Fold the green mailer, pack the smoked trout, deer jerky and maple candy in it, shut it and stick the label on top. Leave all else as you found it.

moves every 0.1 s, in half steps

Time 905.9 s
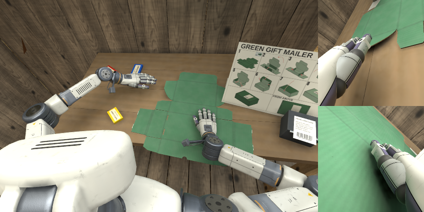C553 R531695357503595532509468594030t555604574i527643598m504654602r482645597l460623585e595644271 L451674412523597506406524475030t556396574i527356597m504347602r482355597l460378586e362632346

hold
Rr500500499 L500504504
Ri500498503r500498502
Rr500499501
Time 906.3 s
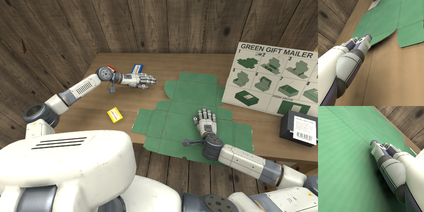C553 R531695357503595532509468594030t555604574i527643597m504654602r483645597l460623585e595644271 L451675412523597506406524475030t556396574i527356597m504347602r482355597l460378586e362632346

hold
Ri500498502
Ri500499501
R500502500i500498502
R500466500i500499501m502488512
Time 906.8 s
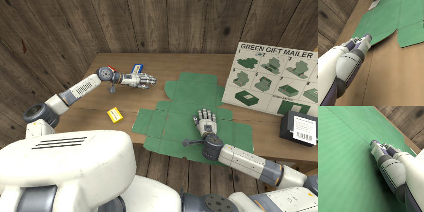C553 R531695357503595531509469595029t555604574i527643598m505653602r483645598l460623585e595644271 L451675412523597506406524475030t556396574i527356597m504347602r482355597l460378586e362632346

R502432501i500499501
R504408500i500501499m501491507r500500499
R515402507498502499500i500501498m499505495
R533404516m498509492
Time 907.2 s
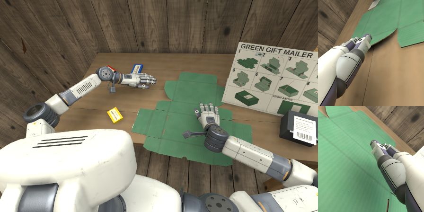C553 R531681357503596528509472596023t555604574i527643598m506641614r483644598l460623585e597637271 L451675412523597506406524475030t556396574i527356597m504347602r482355597l460378586e362632346

R548408525502504501500m498510491
R559410530503506499500m499506494e512452481
R561410531503506499500m500503496
R563412532504506500500 L500500500
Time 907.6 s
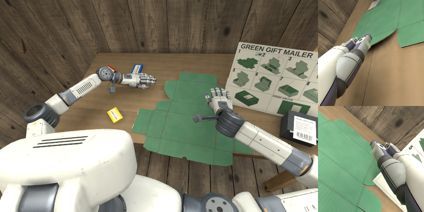C553 R543659363504595529512470595029t555604574i527643597m504653603r483644597l460623585e599628268 L451675412523597506406524475030t556396574i527356597m504347602r482355597l460378586e362632346

R561414534504506500500 L513502487500498500500e497488501
R563412532504506498500 L542504456500490500500
R561412531504506498500 L566504428500484500500
R561412531504506500500 L577504414500482500500
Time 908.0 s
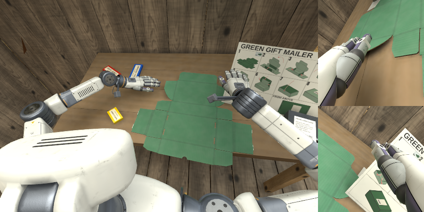C553 R556641370506595532516468593029t555604574i527643597m504653602r483644597l460623585e600624268 L458675405522597508408524469030t556396574i527356597m504347602r482355597l460378586e361629345

R561412534504506500500 L578504412501480498500
R561418534503506499500 L578506412500480500500
R559426542504504498500 L578508412498480499500
R556444554504504498500 L578506417500480500500
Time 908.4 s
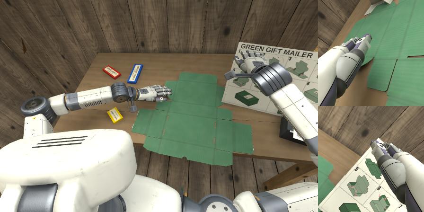C553 R569623377507594534519466592029t555604574i527643597m504653602r483644597l460623585e599621273 L475677386521597511413524457030t556396574i527356597m504347602r482355597l460378586e365625348

R551464565503504499500 L578506417500480500500
R544488573e487498546 L577506418500480500500
R539502577 L578506417501480498500
R535510576 L579504415501480498500
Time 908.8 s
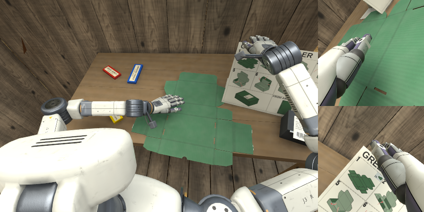C553 R578619392508594534521465591029t555604574i527643597m504653602r483644597l460623585e596621284 L491678369519597514420524445030t556396574i527356597m504347602r482355597l460378586e378634353

R534514578 L579506415500480500500e604538518
R532514577 L578504417500482500500e615530513
R532516574 L579506415500482500500e622526505
R529520567 L576506416500482500500
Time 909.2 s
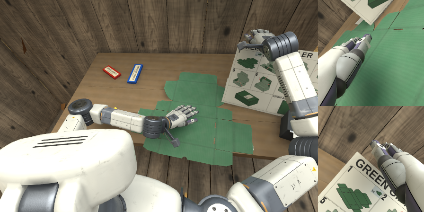C553 R584621406508594534521465591029t555604574i527643597m504653602r483644597l460623585e591622296 L505679353518597516427524436030t556396574i527356597m504347602r482355597l460378586e402641355

R524528555 L576508416500482500500
R513536532 L571512420500482500500
R507538511 L560524434500484500500
R502522501 L535540463e550542470
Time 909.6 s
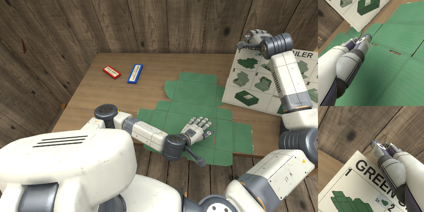C553 R589628415508594534521465591029t555604574i527643597m504653602r483644597l460623585e588624301 L522682335516597518437524426030t556396574i527356597m504347602r482355597l460378586e427648350

L511544486e510548476
L499528497500500500500e497532486
hold
hold
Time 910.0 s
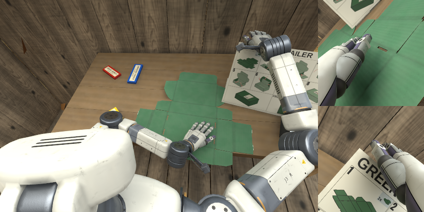C553 R588629415508593535521464591029t555604574i527643597m504653602r483644597l460623585e588624300 L524687333515597519438524425030t556396574i527356597m504347602r482355597l460378586e428654347

R503502499
hold
L499500502
hold
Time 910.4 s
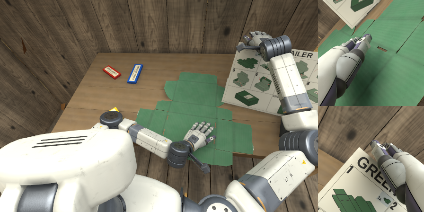C553 R589629415508593535521464591029t555604574i527643597m504653602r483644597l460623585e588624300 L524687333515597519438524425030t556396574i527356597m504347602r482355597l460378586e428654347

L499498502
hold
hold
hold
R500502500
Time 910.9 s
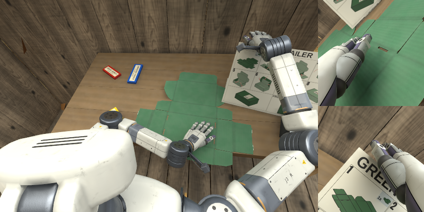C553 R589629415508593535521464591029t555604574i527643597m504653602r483644597l460623585e588624300 L523687334515597519438524425030t556396574i527356597m504347602r482355597l460378586e428654347

R500506500
R500510500
R500512500
R500512500
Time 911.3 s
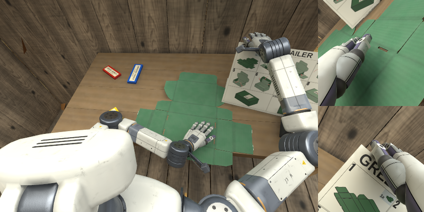C553 R589631415508593535521464591029t555604574i527643597m504653602r483644597l460623585e588625300 L523687334515597519438524425030t556396574i527356597m504347602r482355597l460378586e428654347

R500512500
R500512500
R500512500e504496493
R500514500t501500500e504496493
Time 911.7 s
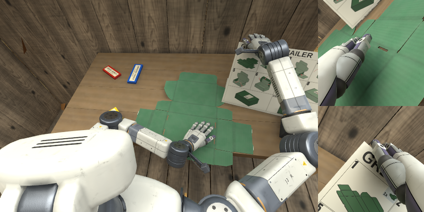C553 R589633415508593535521464591029t555605573i527643597m504653602r483644597l460623585e589625299 L523687334515597519438524425030t556396574i527356597m504347602r482355597l460378586e428654347

R500518500e502502497
R500520500t499499502e500510496 L500500500
R503524499t500498503
R504526500t501498503
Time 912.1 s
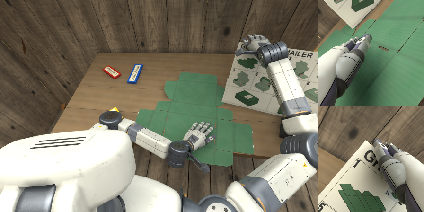C553 R588633415507593536521463590027t554606571i527643597m504653602r483644597l460623585e589626298 L523687333516597519438524425030t556396574i527356597m504347602r482355597l460378586e428654347

R503530502t501498504
R503534502
R503502502498500499500t502496506
Rt502495507
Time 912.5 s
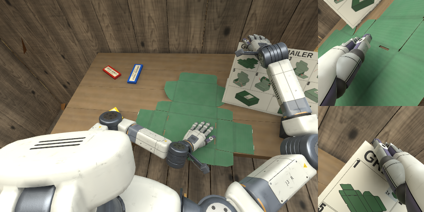C553 R588633415507593537522462590028t555605573i527643597m504653602r483644597l460623585e589627298 L523687333515597519438524425030t556396574i527356597m504347602r482355597l460378586e428654347

R503506502497500498500t502496505
Rt501497504
Rt501497504
Rt500498504
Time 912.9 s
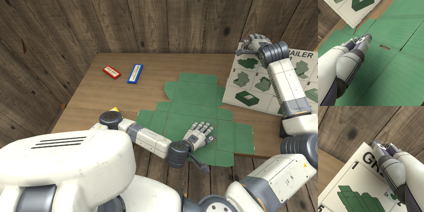C553 R588633415507593537522462590029t555604575i527643597m504653602r483644597l460623585e589626298 L523687333515597519438524425030t556396574i527356597m504347602r482355597l460378586e428654347

hold
Rt501498503
Rt501497503
Rt503497503
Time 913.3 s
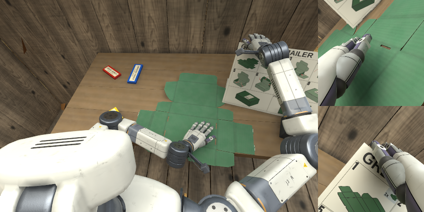C553 R588633415507593537521462590029t554604576i527643597m504653602r483644597l460623585e589626298 L523687333515597519438524425030t556396574i527356597m504347602r482355597l460378586e428654347

Rt502497503
Rt502498502
Rt502498502
hold
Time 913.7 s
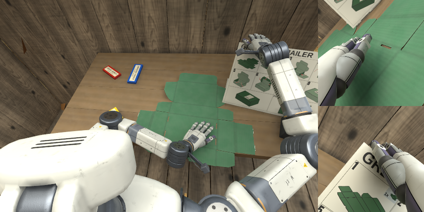C553 R588633415507593537522462590030t556603575i527643597m504653602r483644597l460623585e589626298 L523687333515597519438524425030t556396574i527356597m504347602r482355597l460378586e428654347

Rt502498502
hold
hold
hold
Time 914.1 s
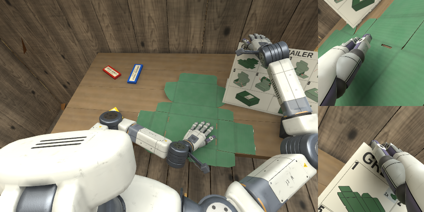C553 R588633415507593537522462590030t556603575i527643597m504653602r483644597l460623585e589626298 L523687333515597519438524425030t556396574i527356597m504347602r482355597l460378586e428654347

Rt501499501
hold
hold
hold
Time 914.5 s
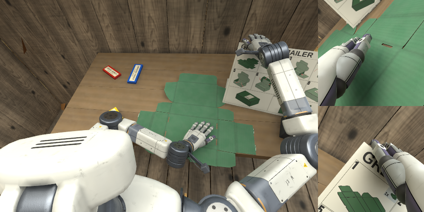C553 R588633415507593537522462590029t556604574i527643597m504653602r483644597l460623585e589626298 L523687333515597519438524425030t556396574i527356597m504347602r482355597l460378586e428654347

hold
hold
hold
hold
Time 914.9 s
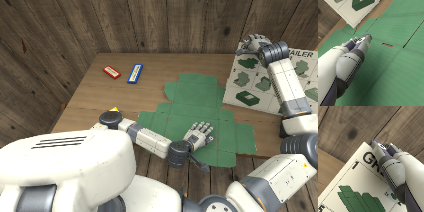C553 R588633415507593537521462590029t556604574i527643597m504653602r483644597l460623585e589626298 L523687333515597519438524425030t556396574i527356597m504347602r482355597l460378586e428654347

hold
Rt500498503
hold
hold
hold
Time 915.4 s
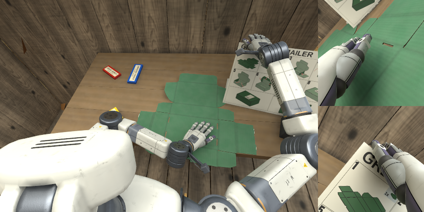C553 R588633415507593537521462590029t555604574i527643597m504653602r483644597l460623585e589626298 L523687333515597519438524425030t556396574i527356597m504347602r482355597l460378586e428654347

hold
hold
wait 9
Rt501498502
R502512501495500497500 L502504501
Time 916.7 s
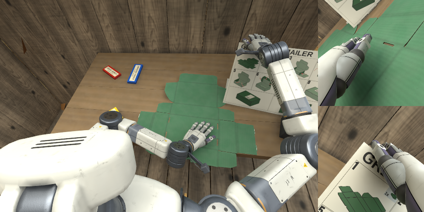C553 R588633415507593537521462590029t555604574i527643597m504653602r483644597l460623585e589626298 L523687333515597519438524425030t556396574i527356597m504347602r482355597l460378586e428654347

R502516501t501499502 L502514501e495522490
R502520501 L501526503e490538482
R502526501t500499502 L501532503500502500500e489538484
R503530502t501497503 L502532504e489536484
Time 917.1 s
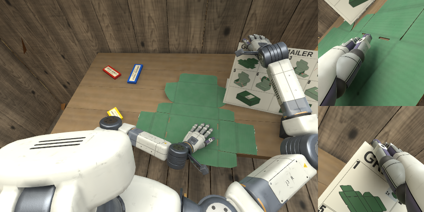C553 R588633415507593537521462590028t554606572i527643597m504653602r483644597l460623585e589626298 L523692333516597519438524426030t556396574i527356597m504347602r482355597l460378586e426660344

R503532502 L504532505500502500500e489540479
R503534502 L504532505e490532482
R503534502t505496505 L503538507m501502502e490524486
Rt506495505 L503542507i500501501e491524485
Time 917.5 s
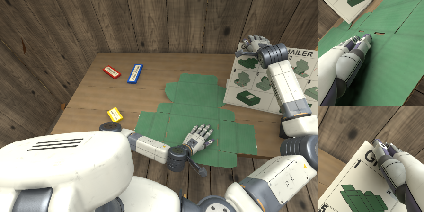C553 R588634415507592538522462590027t554606571i527643597m504653602r483644597l460623585e589627298 L524696334519596522438529427034t556396574i527353593m503342596r482352593l460377585e424666341

Rt504495506 L503538507494502506500e492522486
Lm501504505r501505506
Rt502495507 Lt499500500m502505507r501506507
Li501505506m502506508r501506507
Rt502495508 Li501506507m502507509
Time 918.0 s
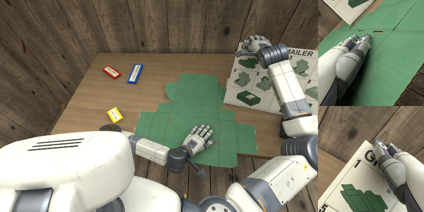C553 R588634415507592538522462590027t553606571i527643597m504653602r483644597l460623585e589627298 L524697334520595524438531428034t555396574i527353592m504342596r482352593l460377584e423668339

Rt502495508 Lm502508510
Rt500495509 Li500506507m502509511r501506507l500501502
Rt500494509 Li500508509m502510511r501507508e504488509
Rt501493509 Li500509510m502510512e512460526
Rt501493509 Lm502511513r501509510e516434538
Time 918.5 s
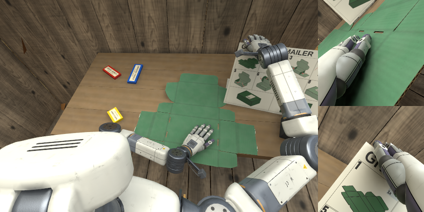C553 R588633415507592538522461590028t550606574i527643597m504653602r483644597l460623585e589627298 L524697334521595524438532428033t555396574i527354593m504342596r482352593l460377585e424665342

Rt503493508 Li500509511m502511513r501507509e521424539
Li500509511m502512514r501507509e522422533
Rt504494507 Li500509510m502514515r501509510e525422528
Rt503495507 Lm502515515r501510511e528420522
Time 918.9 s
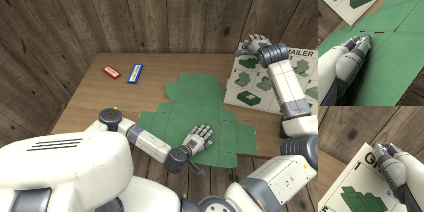C553 R588633415507592538522461590029t550604575i527643597m504653602r483644597l460623585e589627298 L524696334521595525438532428032t555396574i527355595m504343598r482353595l460377586e428649349

Rt504494507 Lm502515515e529418518
Rt500496507 Li499510510l500499498e530428509
Rt499496506 L498532503484500514500m502515515
Rt499496506
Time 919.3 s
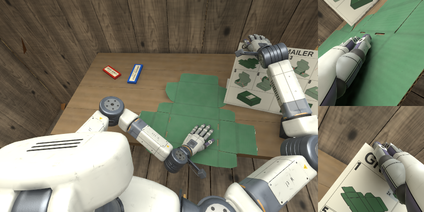C553 R588633415506592538522461590028t550605575i527643597m504653602r483644597l460623585e589627298 L524696334522594525439533428031t555396574i527356596m505345600r483354596l460378587e434635351

Li499510510m501515515
Rt500496506 Lm501516515l500499498
Rt502496506 Ll499498497
Rt501497506 Lm501516515l500499498
Rt501497505 L497534501m501516515r500508508
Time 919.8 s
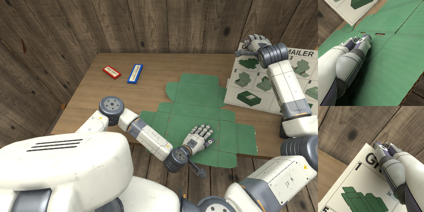C553 R588633415507592538522461590028t549605575i527643597m504653602r483644597l460623585e589627298 L524696334522594525439533428030t555396574i527356596m505345600r483355597l460379587e434635352

Rt501496505 Li499510510m501517516l500498497
Rt500496505 Lr500509508
Rt501496506
Rt503495506 Ll499498496
Li499510510m501518516r500510509l499498496
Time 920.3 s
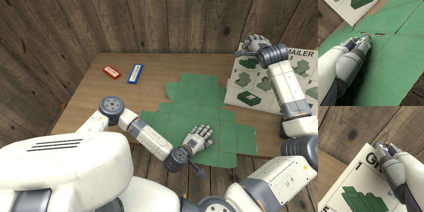C553 R588633414507592538521461590027t549606574i527643597m504653602r483644597l460623585e589627297 L524696334522594525439533428030t555396574i527357597m504346601r482355597l460379587e434635352

Lm501518517r500508509l499497496
Ll500498497
Rt502496506 Lr501509509
Rt501496506 Li499509510r501509509l500498497
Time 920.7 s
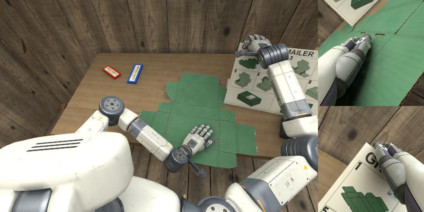C553 R588633414507592538522461590027t550606574i527643597m504653602r483644597l460623585e589627297 L524696334522594525439533428030t555396574i527357597m504346601r482355597l461379587e434635352

Lm501519517
hold
Rt501496506 Li499510510
Rt501496506 Li499511511m502519517
Li499511510
hold
Li499510509r501508508
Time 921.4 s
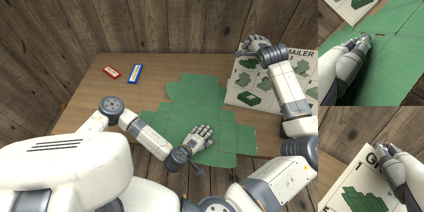C553 R588633414507592539521461590027t549606574i527643597m504653602r483644597l460623585e589627297 L525695334522594525439533428030t555396574i527357598m504346601r482356598l461378587e433635352

Li499509509
Lm502519517
Li499509508
hold
Li499508508m502520517
R507540507
R507544507
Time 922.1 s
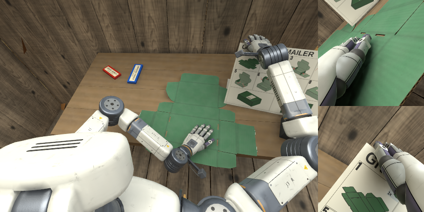C553 R588633414507592539521461589027t549606574i527643597m504653602r483644597l460623585e589627297 L524696334522594525439533428030t555396574i527357597m504346601r482356598l461378587e434635352

R507550507 Li499508509r501507508
R507554507
R507558507t501495507 Lm502520518l499498498
R507560507 Lr501508508l499498497
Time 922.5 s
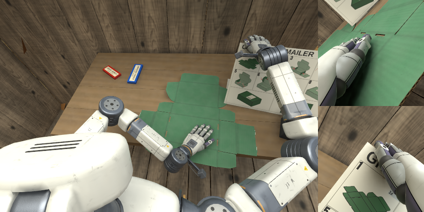C553 R588634414506592540522460589026t549607573i527643597m504653602r483644597l460623585e590628297 L524695334522594525439533428030t555396574i527357597m504346601r482355598l461378586e434635352

R507562507t501494509 L500536504i499509509
Rl500497503 L501536510l500500499e493512500
Rl500500499 L503536514r501507506l500501501e492522497
Rt502493510l500498501 L504538517i499508508m501520517r501507506e487526499
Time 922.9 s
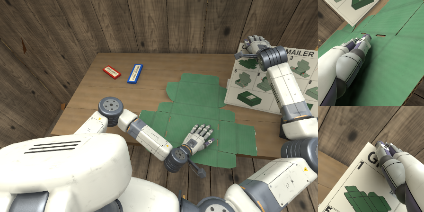C553 R587634414506591540522459589026t547607572i527643597m504653602r483644597l460621587e590628297 L525695335522594525439534429029t555396574i527358599m505347603r482356599l460377584e433637351

Rt502493511l500502498 L503538518i499507507r501506506e489522498
Rt503492511l500501499 Lr501505505
Li498507506
Rt503491511 Lm500518515r500504504
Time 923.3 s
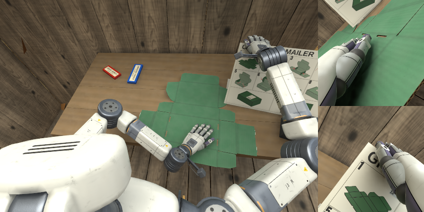C553 R587634414506591540522459589026t546607573i527643597m504653602r483644597l460623585e590628297 L525695335523594526439535429028t555396574i527359600m505348604r483358600l460377585e431639351

Rt504491512 Li498505504m500517515
Rt504491512 Lm500516514r500503504
Rt504491512 Li498504504r500503503
Rt504490512 Li498504504
Lm500516514r500503503
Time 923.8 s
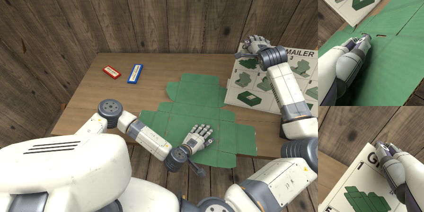C553 R587634414506591541522459589027t547607574i527643597m504653602r483644597l460623585e590628297 L525695335523594526438534429028t555396574i527358598m505347603r483357599l460377585e431639351

Rt505489512 Li498504504
Li498503504m500516514
hold
R509564508 Lr500503503
Rt504491511 Li498504504m500516515
Lr500503503
Lr500503504
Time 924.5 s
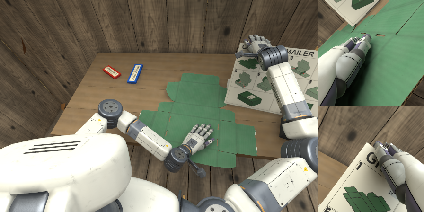C553 R588634414506591540523459589027t549606574i527643597m504653602r483644597l460623585e590628297 L525696335522594525438534429030t555396574i527357597m505346602r483356598l460377585e431639351

Rt503492510
Lr500503504
hold
Lr500503503
Rt504492510 Li498504504m499517516
Lr500502503
Li498504505r500503504
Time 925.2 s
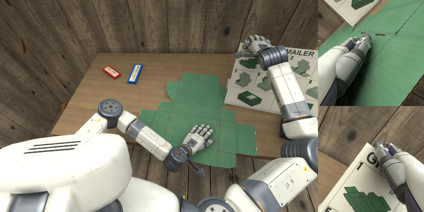C553 R587634414506591540523459589027t549606574i527643597m504653602r483644597l460623585e590628297 L525696335522594525438534429030t555396574i526357597m504346601r482355597l460377585e431639351

Rt504491510 Lr500503503
Rt505491510 Lr500506506
Lm500518516r500505504
Lr500503503
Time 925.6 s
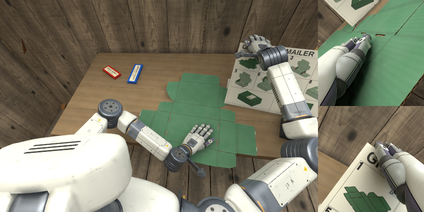C553 R588634414506591540523459589027t548606574i527643597m504653602r483644597l460623585e590628297 L525696335522594525438534429030t555396574i526357597m504346601r482355597l460377585e431639351

hold
Rt506491510 Lr500504504
Lm500518516r500503504
Li499504504
hold
L496534521483502515500
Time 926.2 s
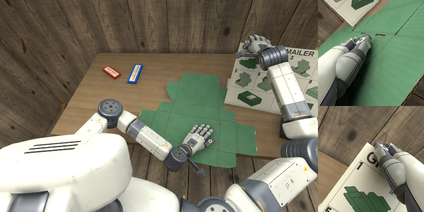C553 R588634414506591540523459589027t549606574i527643597m504653602r483644597l460623585e590628297 L525696335522594525438534429030t555396574i526357597m504346601r482355597l460377585e431639351

L489534529483506515500e470510507
L482534540483510515500r500503503e451518510
L478536550483512515500m498518516e445508513
L471536557483514515500
